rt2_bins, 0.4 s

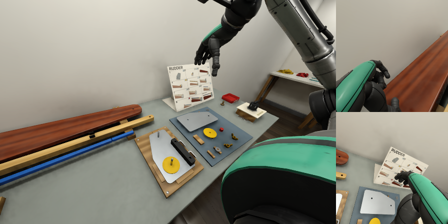R 399 -407 348, 0 0 -100, 91 -42 0, 96, tips 15 -24 116, 21 117 117, 4 119 118, -13 119 115, -28 115 94. L 683 365 96, 32 -38 -87, -77 43 -48, 30, tips 16 -16 108, 16 -78 108, 6 -43 74, -10 -40 66, -21 -39 60. Base. Head -35 30. Camera 133 -52 447, 64 -50 -58, -57 -82 8

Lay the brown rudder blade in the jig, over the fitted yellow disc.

0 128 128 128 128 128 128 0 128 128 128 128 128 128 128 128 128 128 128 128 128 128 128 117 192 108 144 104 146 174 128 128 128 128 128 128 128 128 128 128 128 128 128 128 128 128 128 128 128 128
